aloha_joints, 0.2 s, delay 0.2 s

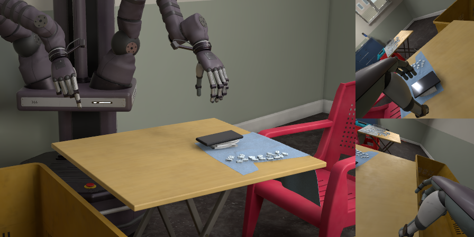R joints 19 40 56 113 92 -39 -101, 500 73 152, -6 26 -96, 97 23 0, 68, tips 15 -15 140, 15 100 141, 7 35 80, -9 32 70, -22 32 63. L joints -56 13 -96 133 -68 -4 57, 450 502 163, 0 1 -100, -88 -47 0, 84, tips 15 7 140, 21 -92 141, 4 -92 141, -12 -92 136, -28 -94 121. Torso joints 230. Camera 2419 403 613, -97 0 -26, 0 100 1
[-0.980, 0.224, -1.672, 2.330, -1.183, -0.071, 1.001, 0.73, 0.015, 0.007, 0.140, 0.021, -0.092, 0.141, 0.004, -0.092, 0.141, -0.012, -0.092, 0.136, -0.028, -0.094, 0.121, 0.330, 0.696, 0.972, 1.981, 1.609, -0.679, -1.757, 0.59, 0.015, -0.015, 0.140, 0.015, 0.100, 0.141, 0.007, 0.035, 0.080, -0.009, 0.032, 0.070, -0.022, 0.032, 0.063, 0.230]

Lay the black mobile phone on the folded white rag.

[-1.406, 0.190, -2.045, 2.380, -1.186, 0.004, 0.993, 0.73, 0.015, 0.007, 0.140, 0.021, -0.092, 0.141, 0.004, -0.092, 0.141, -0.012, -0.092, 0.136, -0.028, -0.094, 0.121, 0.330, 0.695, 0.972, 1.981, 1.607, -0.679, -1.756, 0.60, 0.015, -0.015, 0.140, 0.015, 0.100, 0.141, 0.006, 0.035, 0.080, -0.009, 0.032, 0.070, -0.022, 0.032, 0.062, 0.230]
